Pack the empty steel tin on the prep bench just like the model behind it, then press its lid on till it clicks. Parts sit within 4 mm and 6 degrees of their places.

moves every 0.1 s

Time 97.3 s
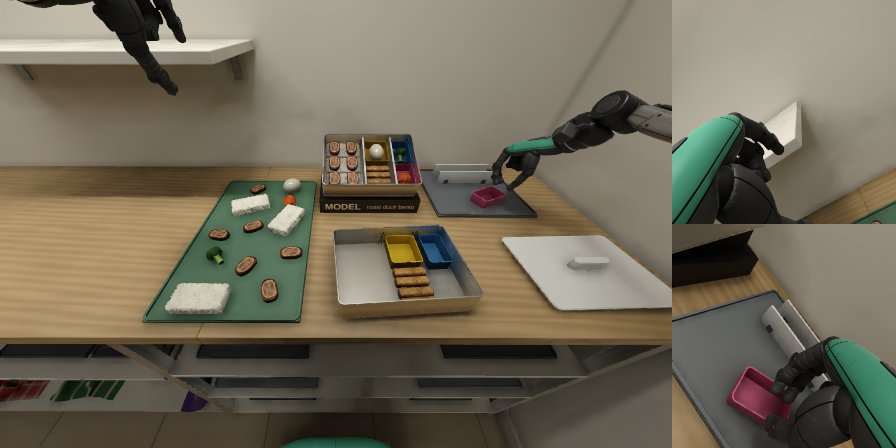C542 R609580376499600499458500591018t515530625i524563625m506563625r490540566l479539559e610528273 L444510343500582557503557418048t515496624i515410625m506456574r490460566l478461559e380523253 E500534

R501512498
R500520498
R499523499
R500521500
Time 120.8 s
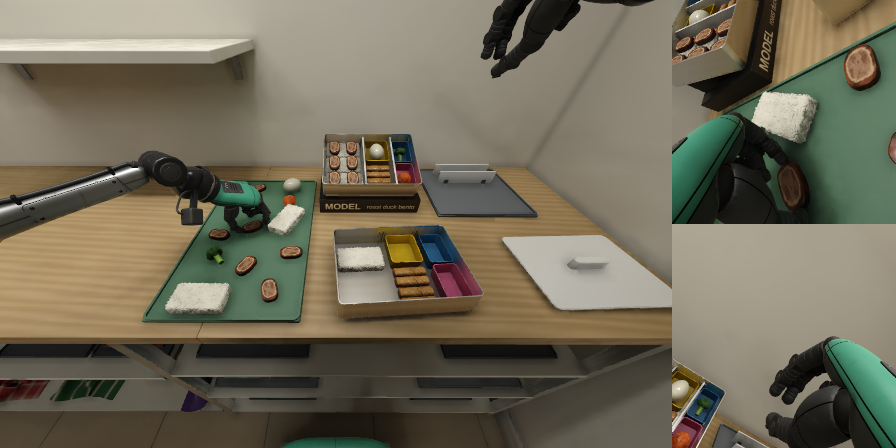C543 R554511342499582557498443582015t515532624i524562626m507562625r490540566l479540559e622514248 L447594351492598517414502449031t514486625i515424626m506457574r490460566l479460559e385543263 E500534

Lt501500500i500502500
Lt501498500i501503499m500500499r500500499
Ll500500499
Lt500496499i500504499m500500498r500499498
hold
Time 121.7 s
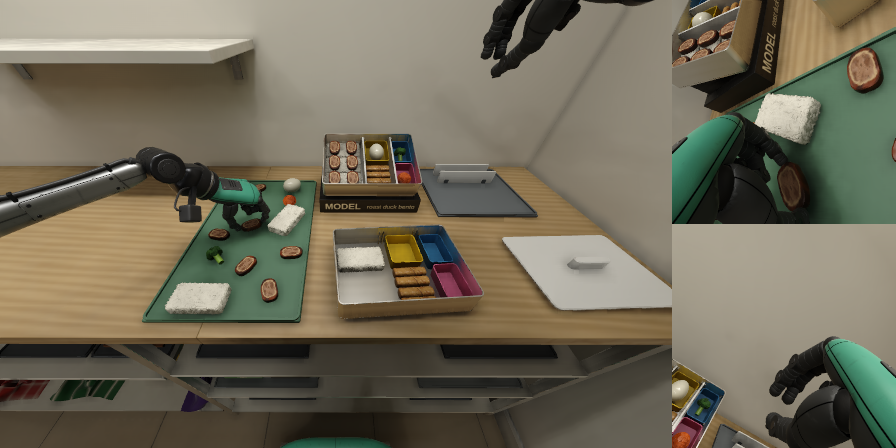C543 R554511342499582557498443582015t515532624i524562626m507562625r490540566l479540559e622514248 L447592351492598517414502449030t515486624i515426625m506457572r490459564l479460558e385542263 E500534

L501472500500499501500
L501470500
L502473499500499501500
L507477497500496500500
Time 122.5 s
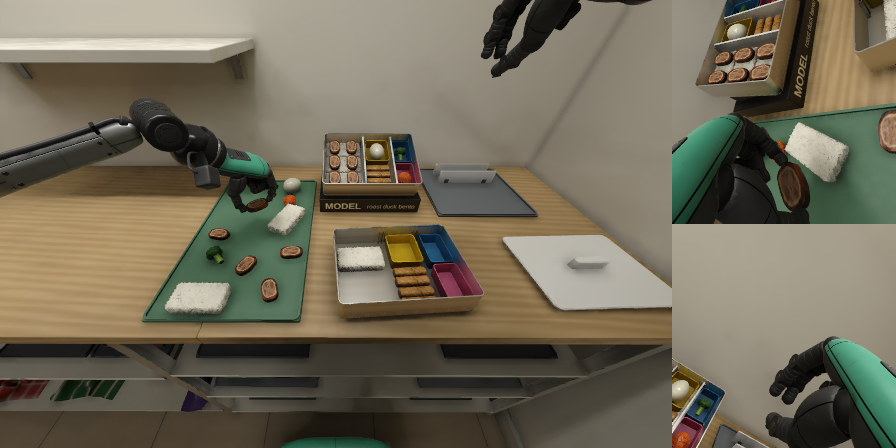C543 R554510341499582557498443582015t515532624i524562626m507562625r490540566l479540559e622514248 L459575348487598515425501433030t515486624i515426625m506457572r490459564l479460558e387535266 E500534

L556497481500476500500
L558499480500474500500
L559499480500474499500e543492537
L559499480500475499500e553492538
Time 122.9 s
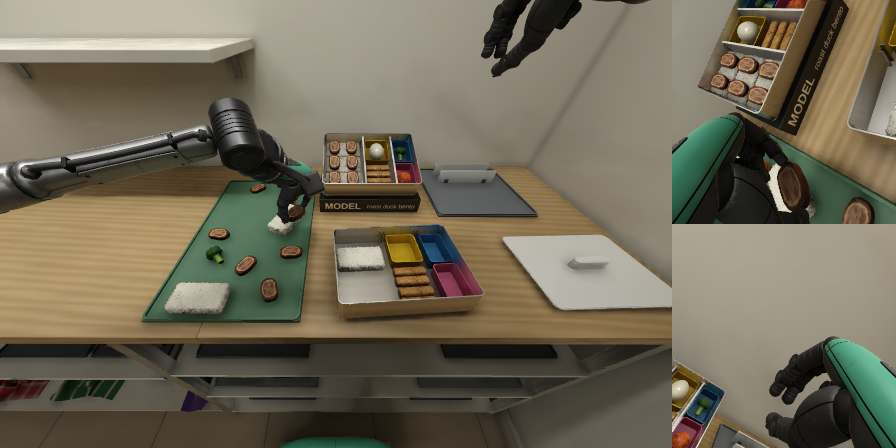C543 R554510341499582557498443582015t515532624i524562626m507562625r490540566l479540559e622514248 L482574340483598509453500412030t515486624i515426625m506457572r490459564l479460558e401533280 E500534

L559499480500475499500e559490535
L558500480500475499500
L555501482500475500500
L549504483500478500500
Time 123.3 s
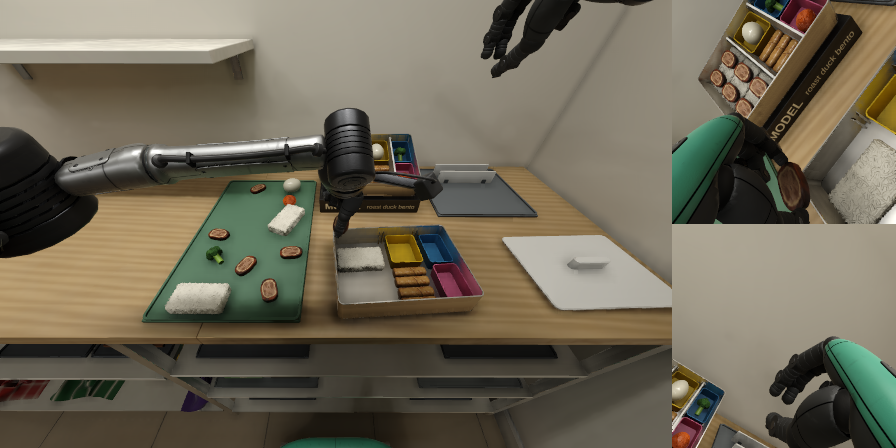C543 R554511342499582557498443582015t515532624i524562626m507562625r490540566l479540559e622514248 L505575332481598502486500401030t515486624i515426625m506457572r490459564l479460558e427531293 E500534

L541507486500482500500
L528510490500487499500
L517512494500490499500
L507509497
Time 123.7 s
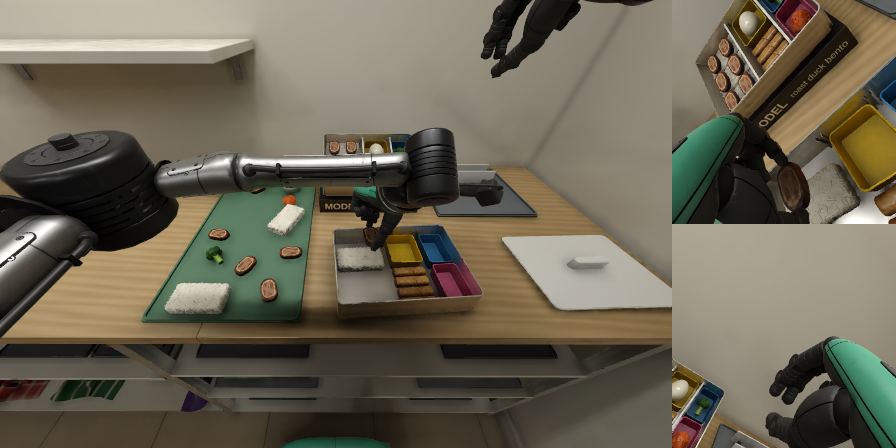C543 R554511342499582557498443582015t515532624i524562626m507562625r490540566l479540559e622514248 L518578328481598498508500400030t515486624i515426625m506457572r490459564l479460558e444533295 E500534

L503503499
L500500500500500500500
hold
hold
L500504499
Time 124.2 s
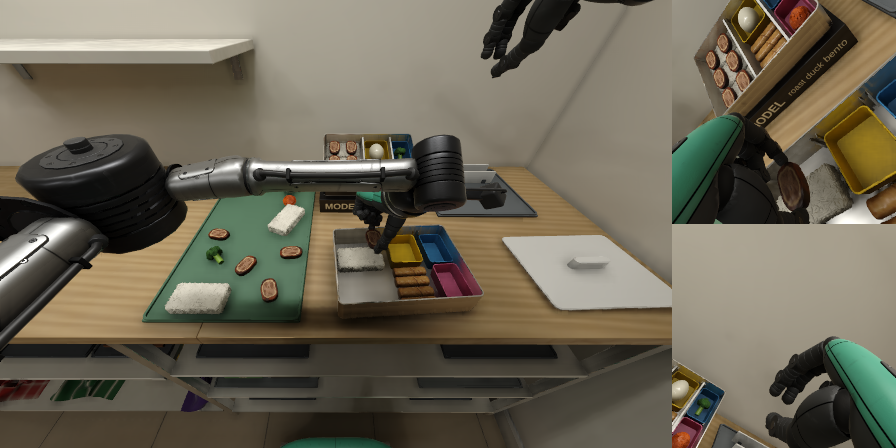C543 R554511342499582557498443582015t515532624i524562626m507562625r490540566l479540559e622514248 L519579328481598498509500400030t515486624i515426625m506457572r490459564l479460558e445533295 E500534

L500509498500501501500e501500500
L499517498
L500521499
L500521500
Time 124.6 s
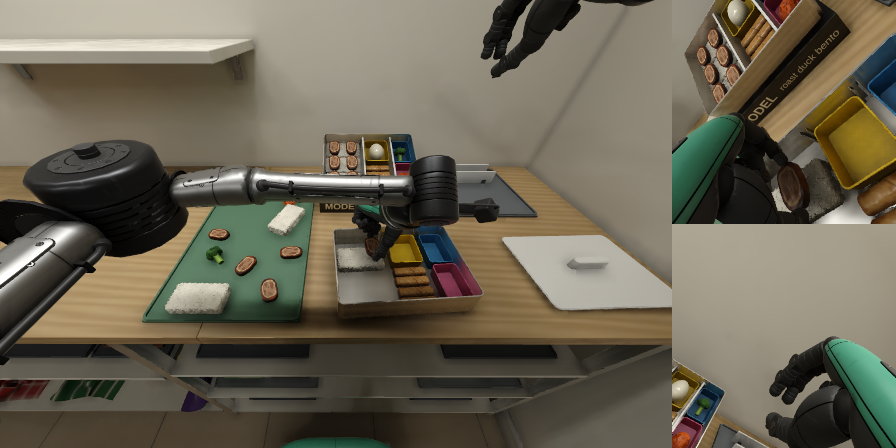C543 R554511342499582557498443582015t515532624i524562626m507562625r490540566l479540559e622514248 L519586327480598498509500400030t515486624i515426625m506457572r490459564l479460558e445535296 E500534

L500515500t500498500i501503500l500500499
L500508500t500499500i500501500
L500503500t500501500i500499500l500500501
Lt500501500l500500501
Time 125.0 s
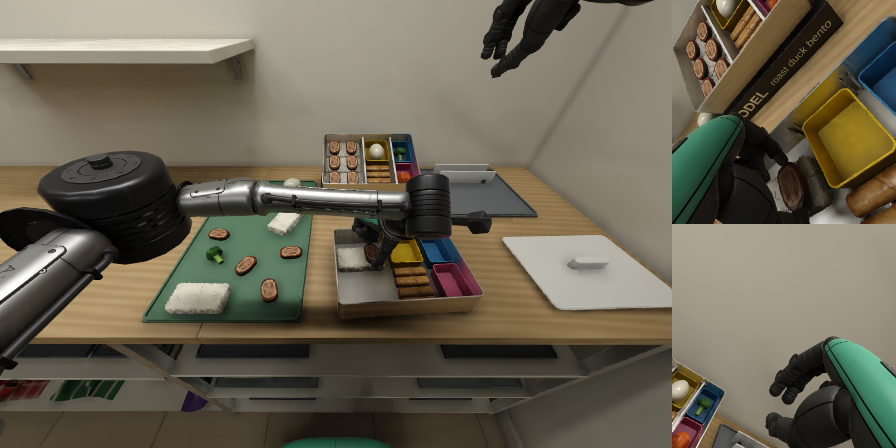C543 R554511342499582557498443582015t515532624i524562626m507562625r490540566l479540559e622514248 L519590327480598498509500400031t514487624i515425625m506457572r490459564l479460558e446538295 E500534

Lt500502500i500498500
Lt500503500i500497500
Lt500505500i500493500
Lt500503500m500500501r500500501
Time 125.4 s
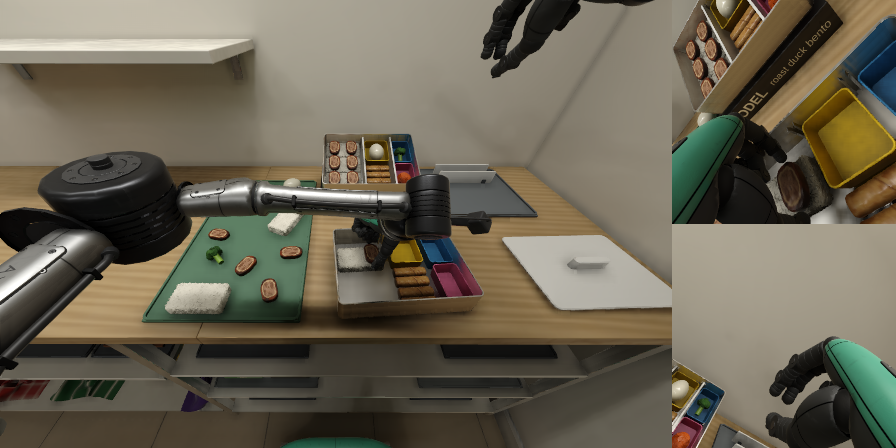C543 R554511342499582557498443582015t515532624i524562626m507562625r490540566l479540559e622514248 L519590327480598498509500400037t514491624i515420625m506457572r490459564l479460558e446538295 E500534

Lt501500500m500500502l500500501
Lr500500502
Lr500501501
Lm500500501
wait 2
L500491500
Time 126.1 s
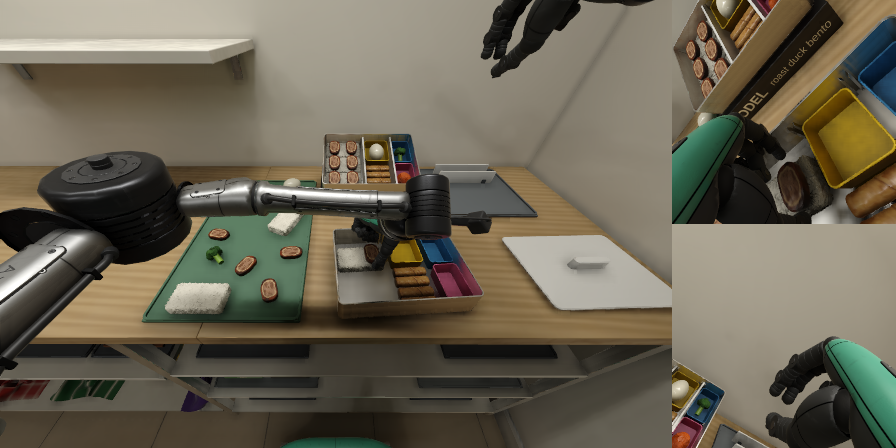C543 R554511342499582557498443582015t515532624i524562626m507562625r490540566l479540559e622514248 L519590327480598498509500400038t515490624i515417625m506457574r490460566l479460559e446538295 E500534

L500481500
L499473500
L498471499t499502500i500497500e498484500
L491472498500502500500
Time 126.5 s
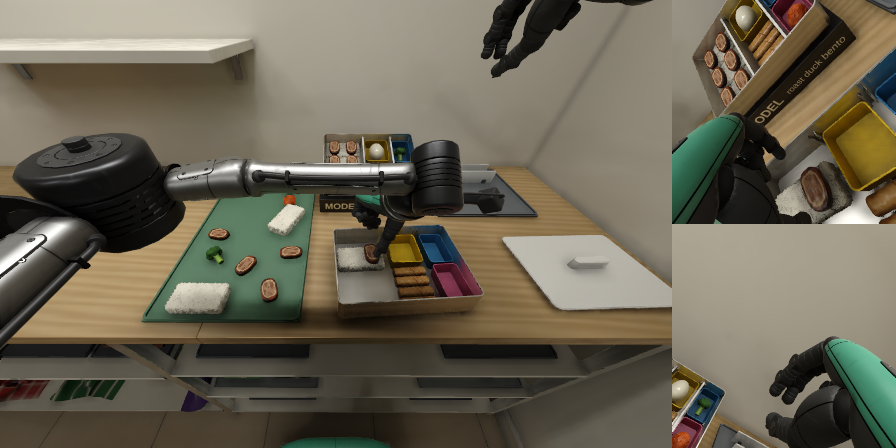C543 R554510341499582557498443582015t515532624i524562626m507562625r490540566l479540559e622514248 L518579327480598498508500400039t515491624i515416625m506457574r490460566l479460559e445533295 E500534

L482478498500505500500t500502500i500498500
L467486497500508500500
L454492496499510500500
L443496495499512500500e435500484
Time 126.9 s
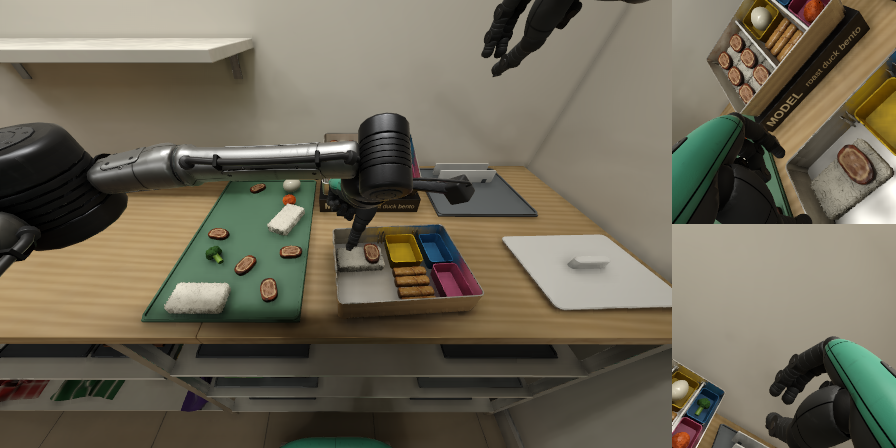C543 R554510341499582557498443582015t515532624i524562626m507562625r490540566l479540559e622514248 L504573326481598501496500400041t515492624i515415625m506457574r490460566l479460559e430530294 E500534

L437498495500513501500e429501475
L435499495500514501500e427502465
L435500494500514500500e430503455
L436500494499514500500
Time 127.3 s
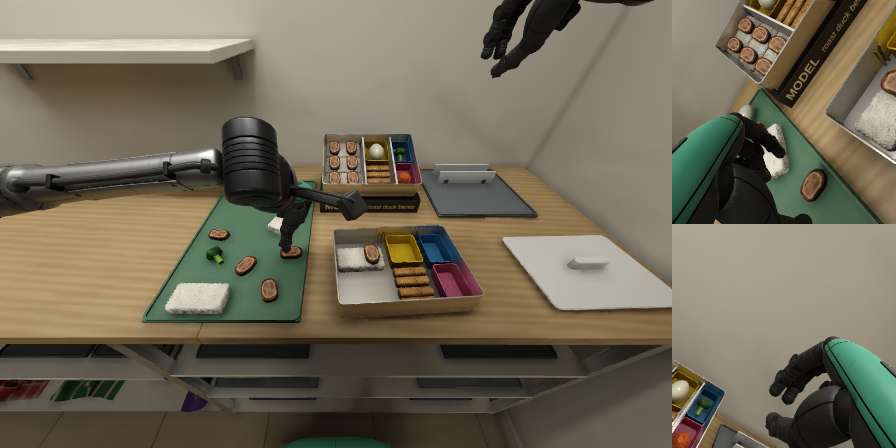C543 R554511342499582557498443582015t515532624i524562626m507562625r490540566l479540559e622514248 L477574323481598505476500403041t515492624i515415625m506457574r490460566l479460559e401531280 E500534

L438501495499513501500
L444503496500511501500
L453506496500510500500
L467510497499508500500
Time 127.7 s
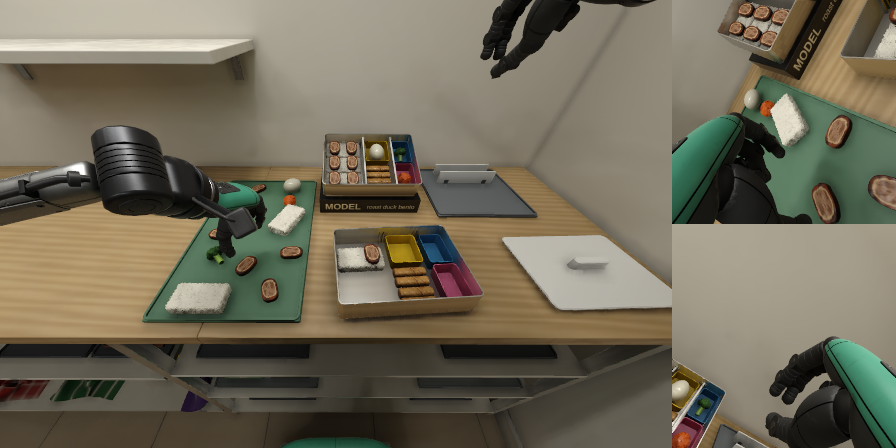C542 R554511342499582557498443582015t515532624i524562626m507562625r490540566l479540559e622514248 L456575322482598508461500408041t515492624i515415625m506457574r490460566l479460559e381534257 E500534

L479513499499506500500
L491510499
L497504500
hold
hold
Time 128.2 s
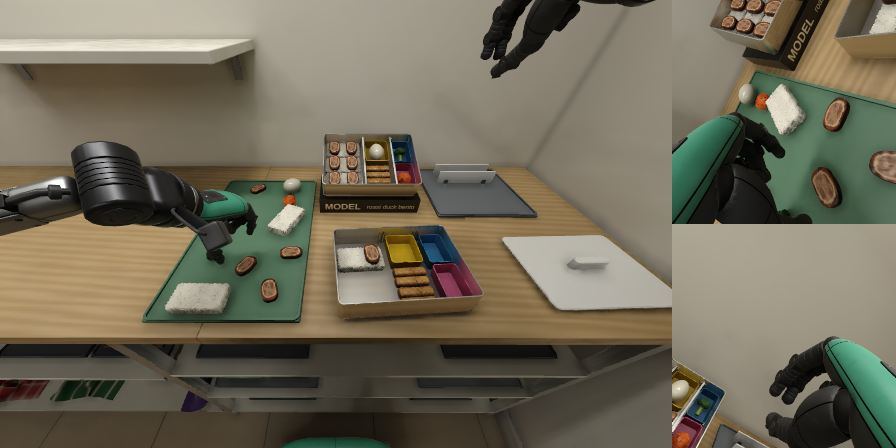C543 R554511342499582557498443582015t515532624i524562626m507562625r490540566l479540559e622514248 L452579321483598508457500410041t515492624i515415625m506457574r490460566l479460559e378535250 E500534

L500502500501502500500
L500505500501504500500
L500508500501506500500
L500510500501506500500
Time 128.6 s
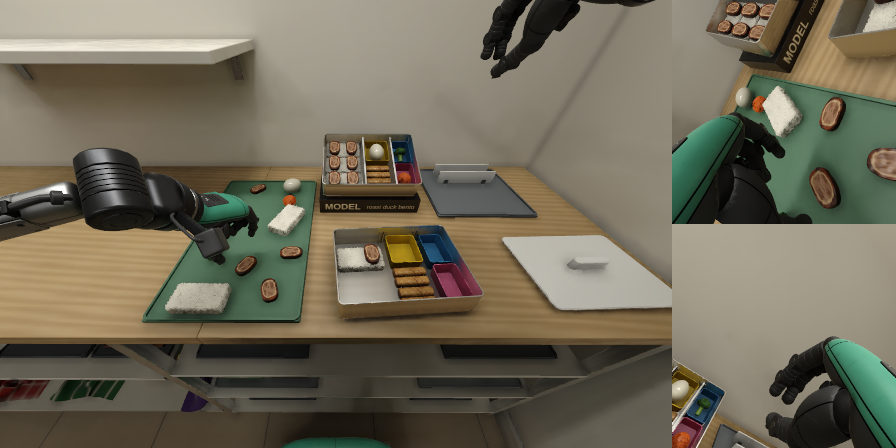C542 R554511342499582557498443582015t515532624i524562626m507562625r490540566l479540559e622514248 L452581321483598510453501412041t515492624i515415625m506457574r490460566l479460559e378536249 E500534

L500516500501504500500
L500521500
L500524500
L500523500
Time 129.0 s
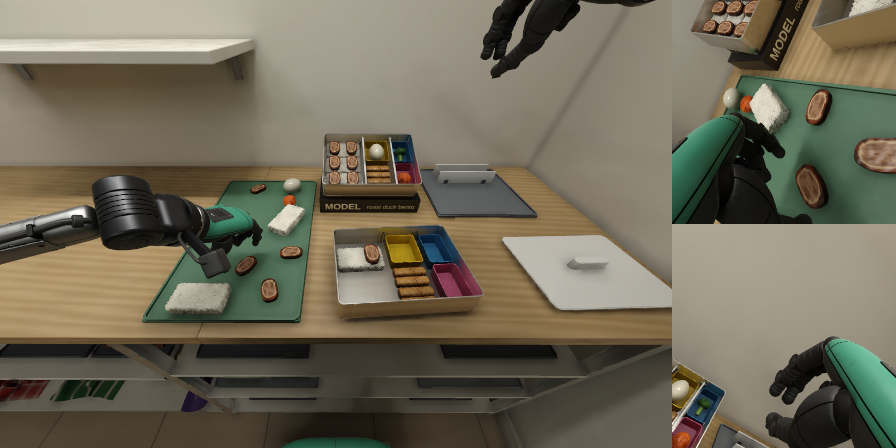C542 R554511342499582557498443582015t515532624i524562626m507562625r490540566l479540559e622514248 L452588322483598511450501414041t515492624i515415625m506457574r490460566l479460559e377538248 E500534

L500519499
L500513499
L500506500
hold
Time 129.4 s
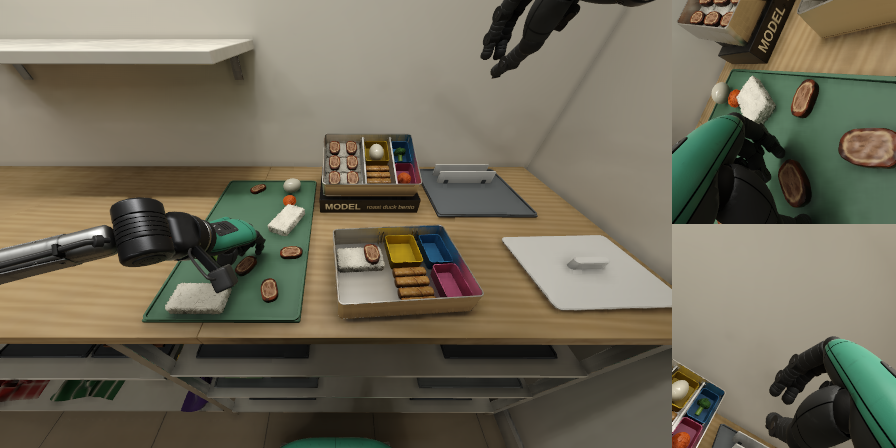C542 R554511342499582557498443582015t515532624i524562626m507562625r490540566l479540559e622514248 L452595322483598511450501414041t515492624i515415625m506457574r490460566l479460559e377540248 E500534

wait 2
L500500500
L500501500t500496500i500503500
Lt500494500i500505500
Li500505500
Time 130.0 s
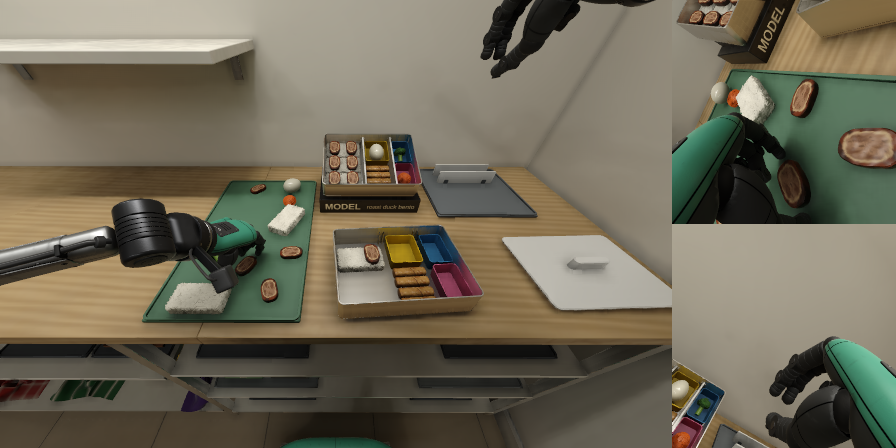C542 R554511342499582557498443582015t515532624i524562626m507562625r490540566l479540559e622514248 L452595322483598511450501414038t515490624i515417625m506457574r490460566l479460559e377540248 E500534

Li500505500
Lt500496500i500505500
Li500505500
Lt500496500i500505500
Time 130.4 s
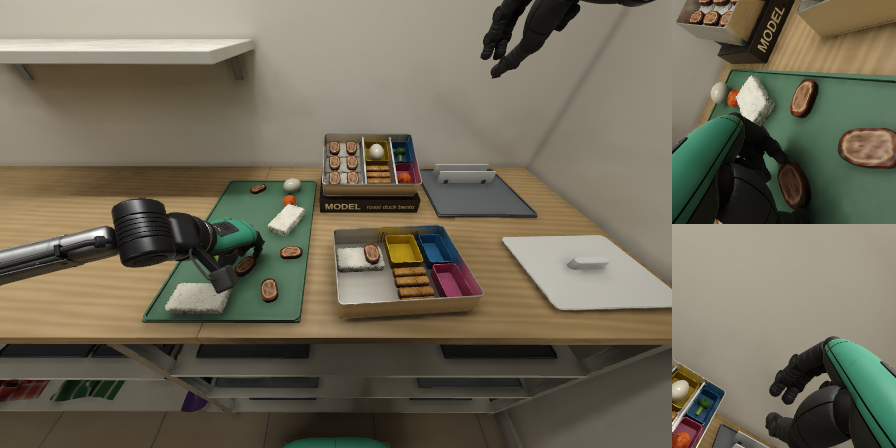C542 R554511342499582557498443582015t515532624i524562626m507562625r490540566l479540559e622514248 L452595322483598511450501414031t515486624i515424625m506457574r490460566l479460559e377540248 E500534

Lt500496500i500505500
Lt500498500i500502500
Lt501499500m500500498r500500499l500500499
hold
Lt501497500i501503499m500500498r500499498l500500498
hold
Lm500500499
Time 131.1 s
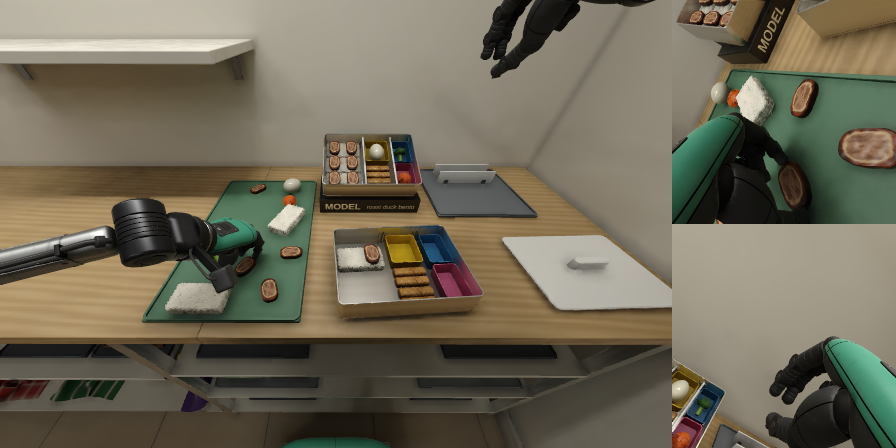C542 R554511342499582557498443582015t515532624i524562626m507562625r490540566l479540559e622514248 L452595322483598511450501414030t515486624i515425625m506457572r491459564l478460558e377540248 E500534

Li500502500
L500499500
L500494500
L500487500
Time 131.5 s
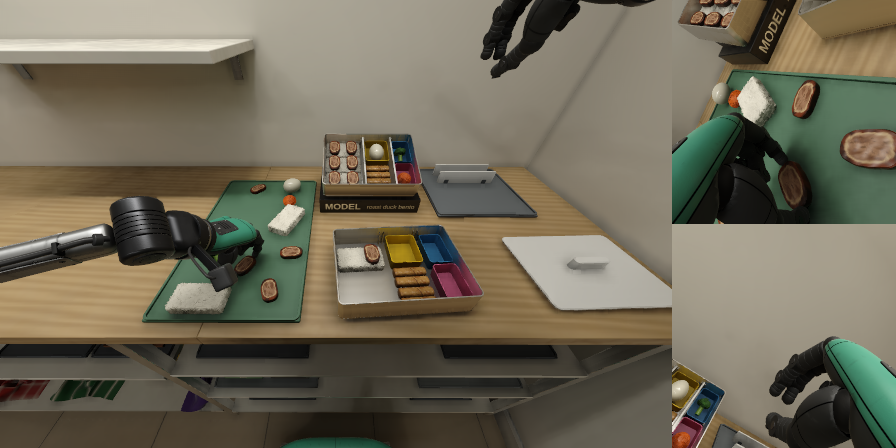C543 R554511342499582557498443582015t515532624i524562626m507562625r490540566l479540559e622514248 L452593322483598511450501414029t515485624i515425625m506457572r491459564l478460557e377540248 E500534

L500479500499500500500
L500473500e501490502
L500471500499500501500e501489503
L501473500
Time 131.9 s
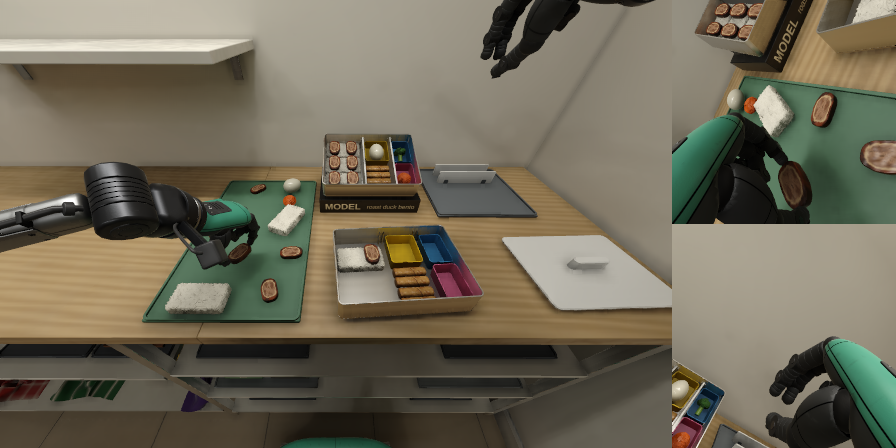C542 R554511342499582557498443582015t515532624i524562626m507562625r490540566l479540559e622514248 L452583322482598510450500414029t515485624i515425625m506457572r491459564l478460557e377536248 E500534

L509477501500497501500
L519481502500493500500
L534487503500489500500
L546493504500486500500
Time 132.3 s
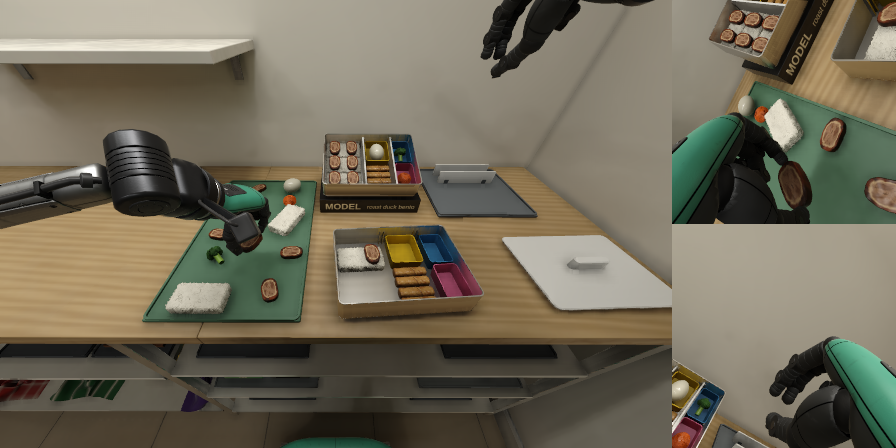C542 R554510342499582557498443582015t515532624i524562626m507562625r490540566l479540559e622514248 L462576323481598508460500409029t515485624i515425625m506457572r491459564l478460557e382535258 E500534

L557497505500484500500e547494562
L563499505500483500500e559492562
L565499504500483500500e568493556
L564500504500483500500e571496546
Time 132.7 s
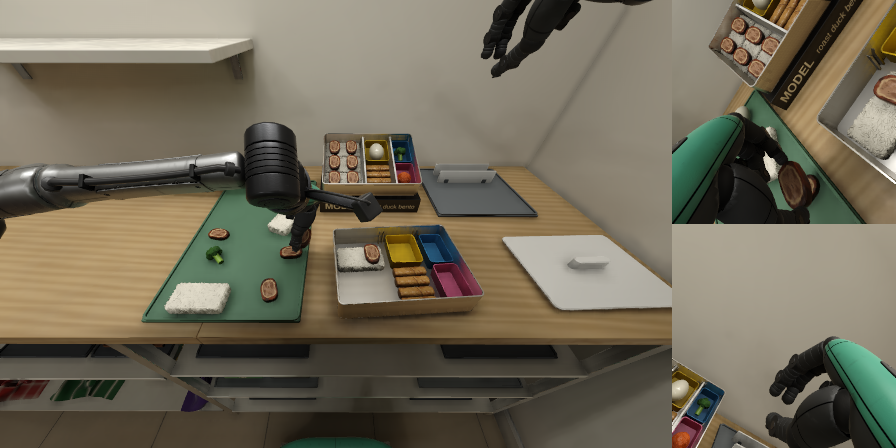C543 R554510341499582557498443582015t515532624i524562626m507562625r490540566l479540559e622514248 L487575325480598503483499402029t515485624i515425625m506457572r491459564l478460557e405532283 E500534

L557502503500485500500e566497533
L548505502500487500500
L534509501501490499500
L521512500501493499500
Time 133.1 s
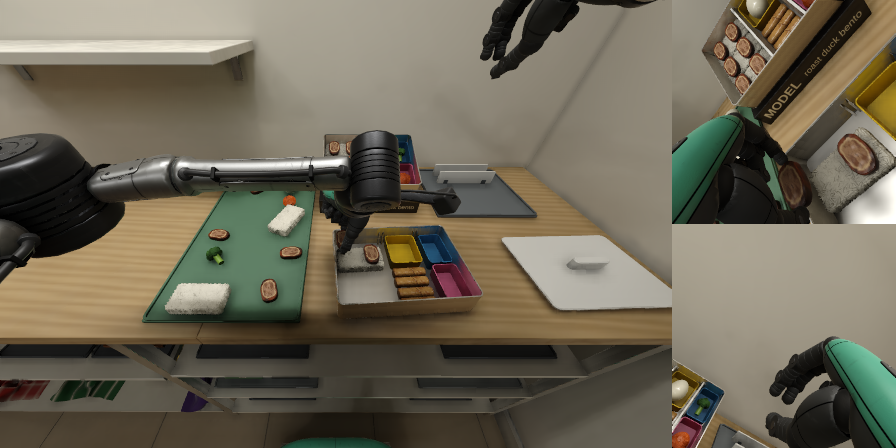C542 R554511342499582557498443582015t515532624i524562626m507562625r490540566l479540559e622514248 L505579326479598499500499400029t515485624i515425625m506457572r491459564l478460557e428532293 E500534

L510508501
L503503500500499500500
hold
hold
L500506500
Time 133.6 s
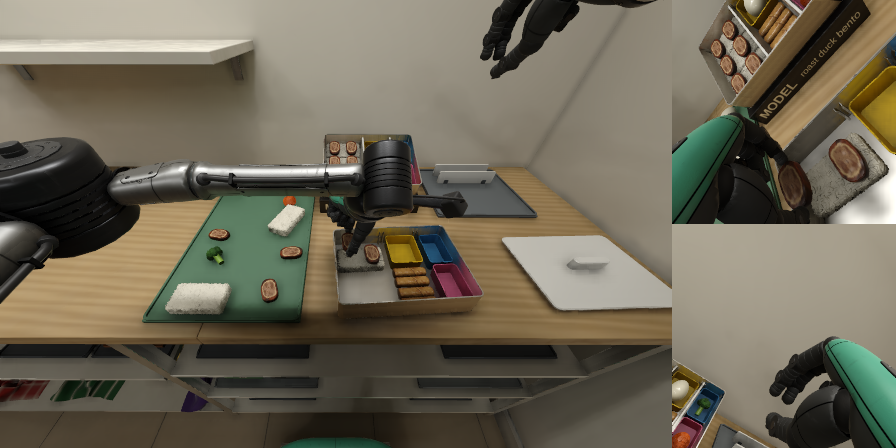C542 R554511342499582557498443582015t515532624i524562626m507562625r490540566l479540559e622514248 L506580326479598499502499400029t515485624i515425625m506457572r491459564l478460557e432534294 E500534

L500514500501500500500
L500519500
L501519500
L500516500501500500500
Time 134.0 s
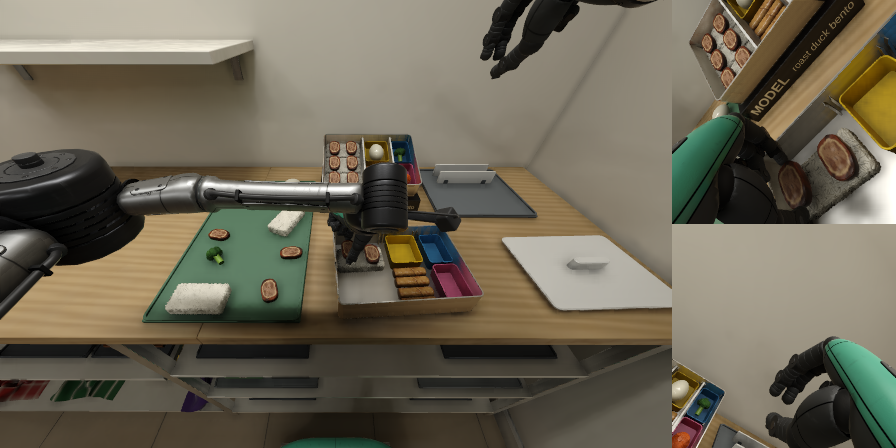C542 R554511342499582557498443582015t515532624i524562626m507562625r490540566l479540559e622514248 L506587326479598499503500400029t515485624i515425625m506457572r491459564l478460557e432537294 E500534

L500511499t499498500
L500505500t500499500i500501500
L500502500t500501500i500499500
Lt500501500i500498500
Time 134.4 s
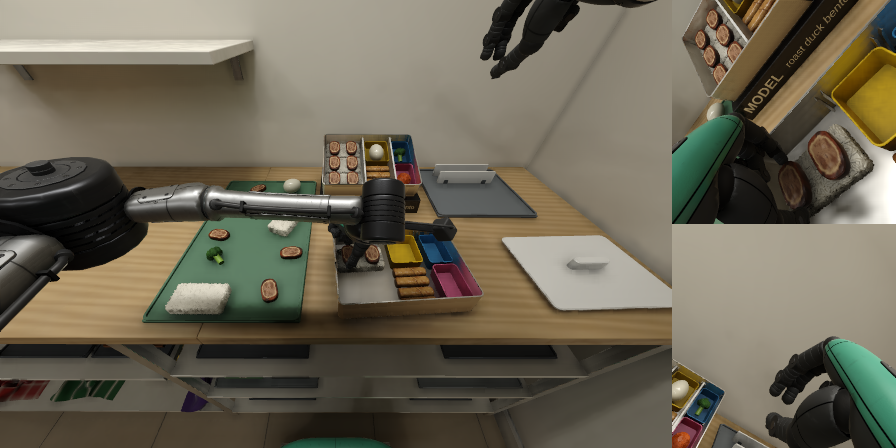C542 R554511342499582557498443582015t515532624i524562626m507562625r490540566l479540559e622514248 L506590326479598500503501400030t515486624i515424625m506457572r491459564l478460557e432539294 E500534

Lt500502500i500498500
Lt500503500i500497500
Lt500505500i500494500m500500501r500500501l500500501
Lt500503500m500500502
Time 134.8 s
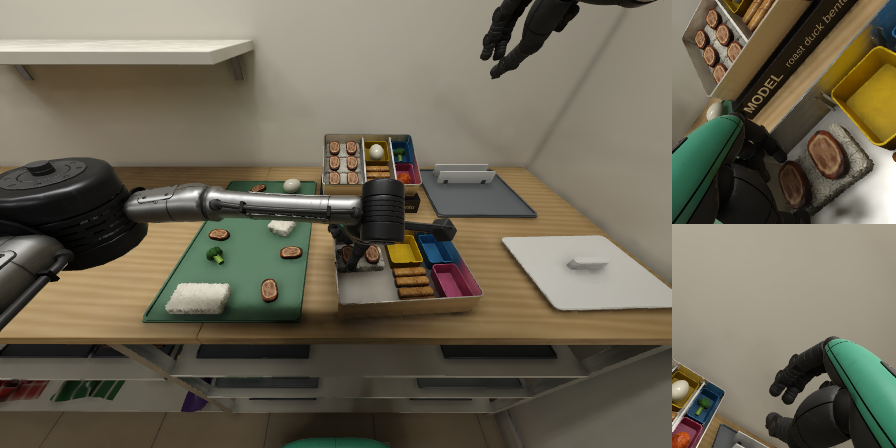C542 R554511342499582557498443582015t515532624i524562626m507562625r490540566l479540559e622514248 L506590326479598500503501400035t515489624i515420625m506457572r491459564l478460558e432539294 E500534

Lr500500502
Ll501500501
Lm500500501
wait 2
L500491500e500493501
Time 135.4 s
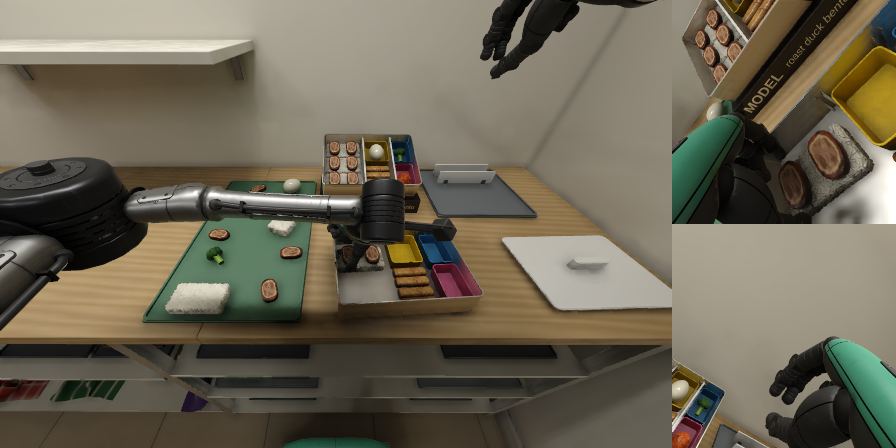C542 R554511342499582557498443582015t515532624i524562626m507562625r490540566l479540559e622514248 L506590326479598500503501400038t515490624i515417625m506457574r491459566l479460559e432539294 E500534

L500482500e501489501
L500474500499500500500e500487500
L500472500499501500500t500497500i500503500e499487499
L500479499499505499500t500492500i500509500
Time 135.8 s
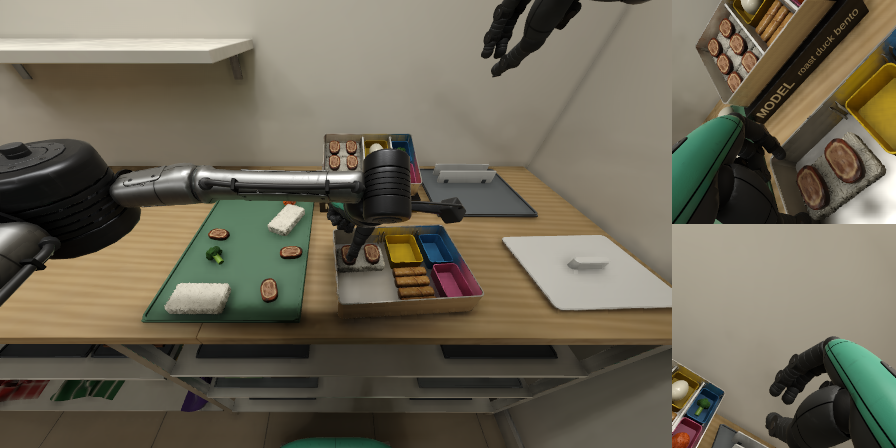C543 R554510342499582557498443582015t515532624i524562626m507562625r490540566l479540559e622514248 L506581326479598499502500400038t515490624i515417625m506457574r491459566l479460559e432533294 E500534

L501490497500511498500t500488500i500511500
L502496496500517498500t500498500i500502500
L502498495499521497500t500499500i500501500m500500499r499500499l500500499
L503499493499525496500t500499500i500503500m500499500r499501500l500501501
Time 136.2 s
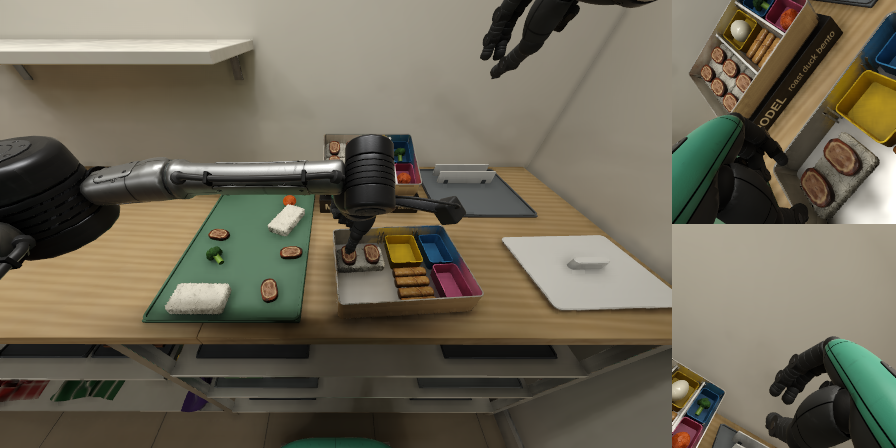C542 R554511342499582557498443582015t515532624i524562626m507562625r490540566l479540559e622514248 L507578325482598503481500402028t515483624i515424625m506457574r490459565l479460559e426533293 E500534

L503499492499528496500t500496500
L503500492498529496500t500495500m500500501
L503500492498529496500t500498500i500502500m500501500l500500499e476504490
L504500493498529497500t500498500i500502500m500500499r500499499
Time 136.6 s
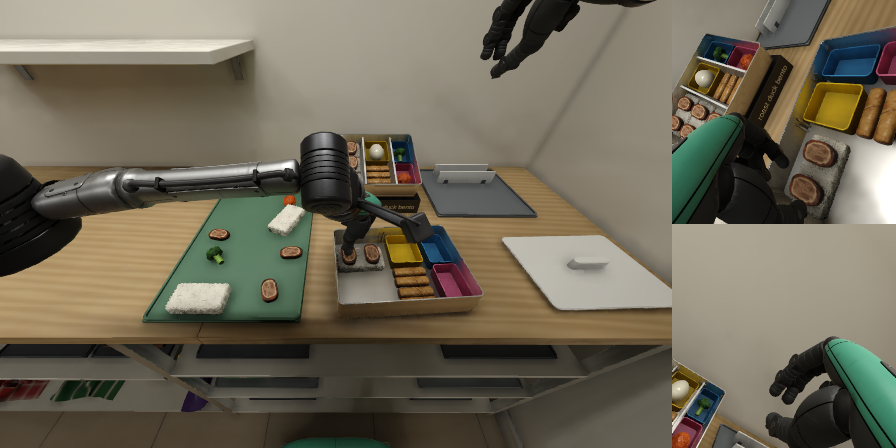C542 R554511342499582557498443582015t515532624i524562626m507562625r490540566l479540559e622514248 L509578322490599507443500418021t515479624i515429625m506457574r490460566l479461560e415536289 E500534

L504500493497529497500m499500500r500499500l500499500
L504500493496528497500i500499500m500500501r500500501l500500501
L503500493496528497500i500499500m500500501
L503500494496529498500
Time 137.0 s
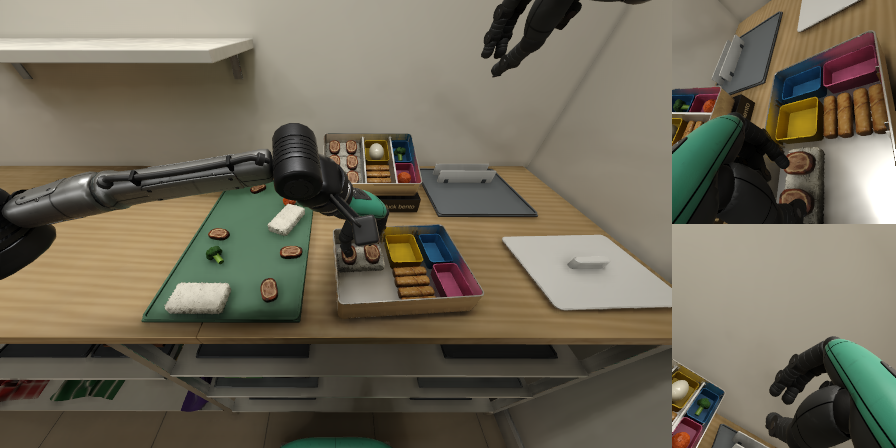C543 R554510341499582557498443582015t515532624i524562626m507562625r490540566l479540559e622514248 L511578319497600505415500447020t515478624i515429625m506457574r490460566l478461560e410538286 E500534

R500500500 L504501494496528498500
L504501495497525499500
L503502495497522499500
L502502496497517500500
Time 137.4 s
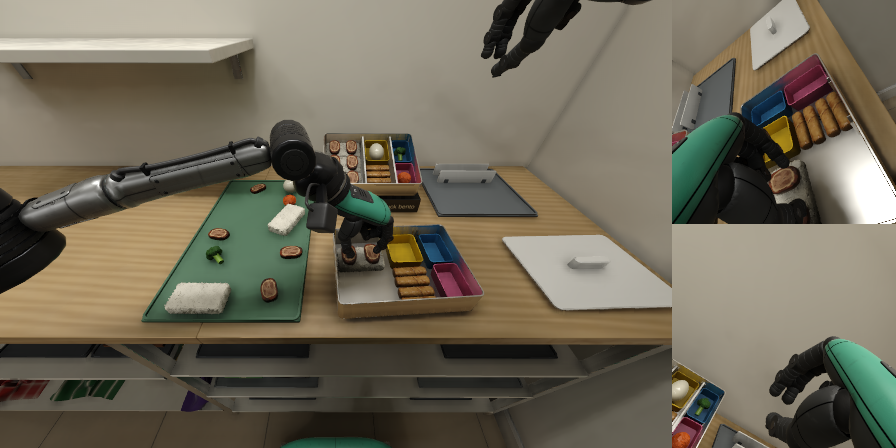C543 R554510342499582557498443582015t515532624i524562626m507562625r490540566l479540559e622514248 L513578316500600501402500481020t515478624i515429625m506457574r490460566l478461560e411541286 E500534

L501503498498512500500
L500501500499507500500
L500500500
L500500500500500500500
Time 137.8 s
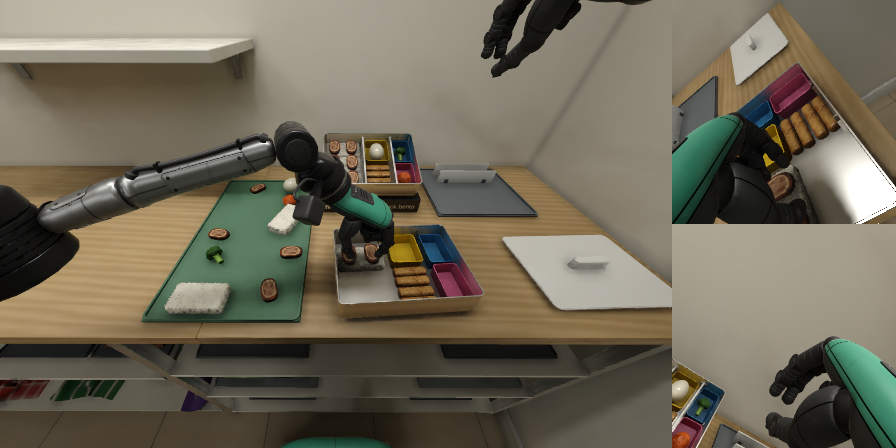C543 R554510342499582557498443582015t515532624i524562626m507562625r490540566l479540559e622514248 L513579316500600498400500492020t515478624i515429625m506457574r490460566l478461560e412543287 E500534

hold
L500501499
L500508500
L500516500e498504498
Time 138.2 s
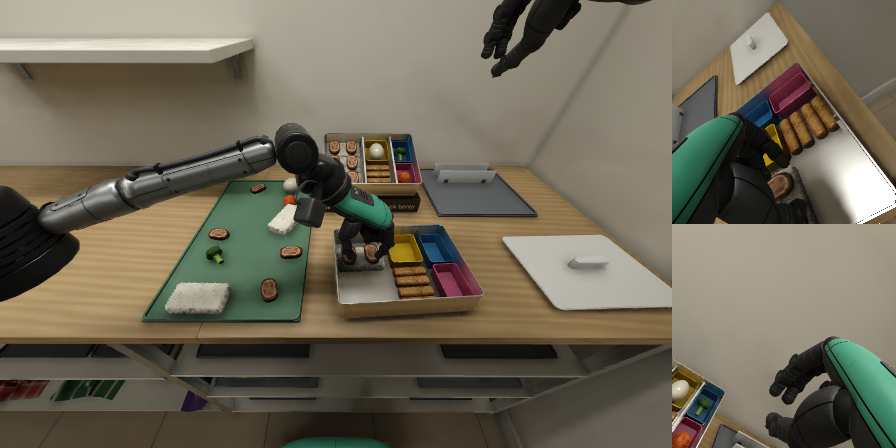C543 R554510342499582557498443582015t515532624i524562626m507562625r490540566l479540559e622514248 L513580316500600498400500492020t515478624i515429625m506457574r490460566l478461560e412544287 E500534

L500523500500499499500e497507497
L500524500
L499522500
L499515501
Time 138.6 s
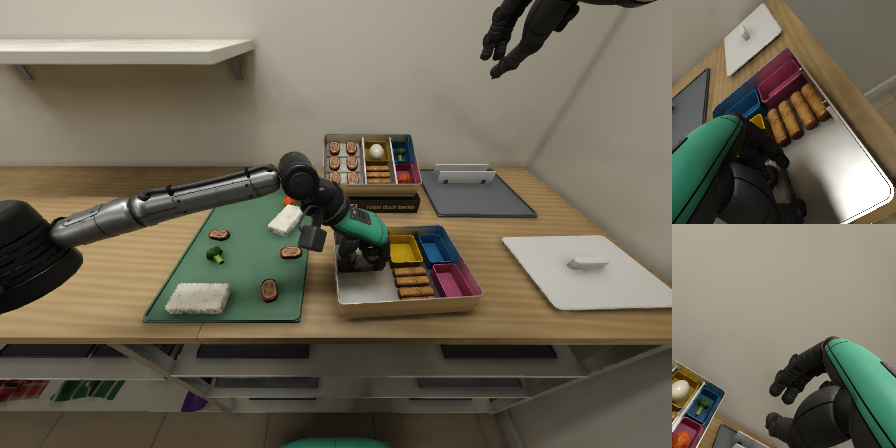C542 R554511342499582557498443582015t515532624i524562626m507562625r490540566l479540559e622514248 L513590316501600498400501491020t515478624i515429625m506457574r490460566l478461560e411547286 E500534

L499508503
L500502506
L500499507
L500499507
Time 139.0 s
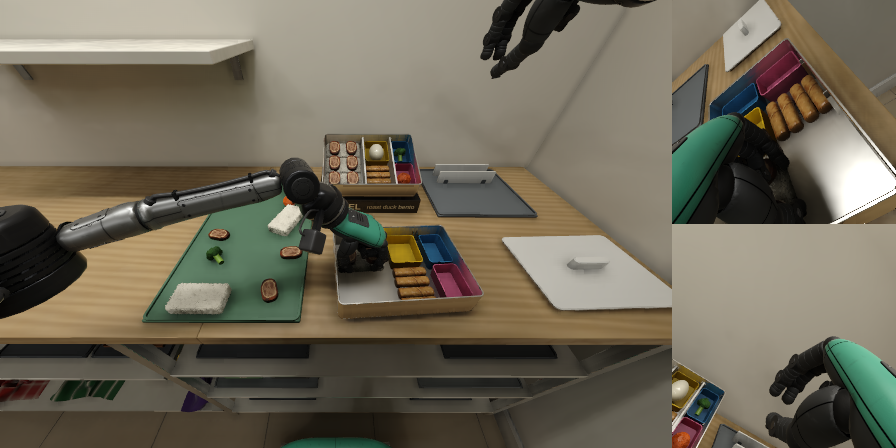C542 R554511342499582557498443582015t515532624i524562626m507562625r490540566l479540559e622514248 L513592318501600498400501491020t515478624i515429625m506457574r490460566l478461560e412548286 E500534

L499500508
L499500508
L499500508
L499500507i499500500
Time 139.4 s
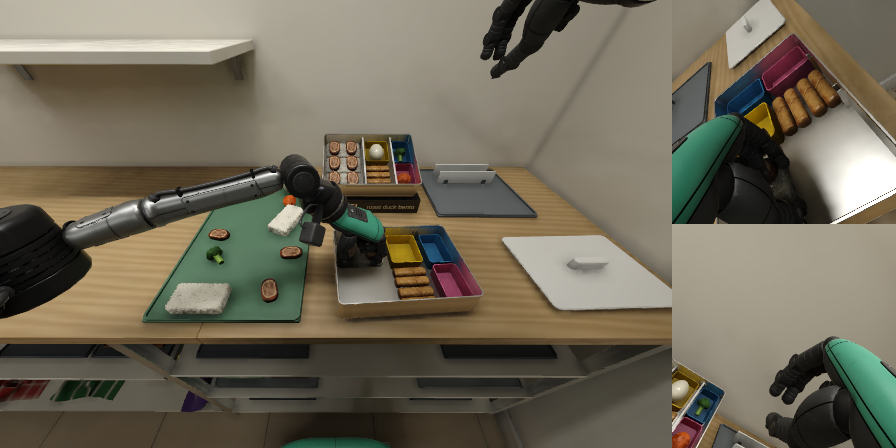C542 R554511342499582557498443582015t515532624i524562626m507562625r490540566l479540559e622514248 L513592321501600498400501491020t515478624i515429625m506457574r490460566l478461560e413549286 E500534

L499500506
L500500506
L500500505
L500500504
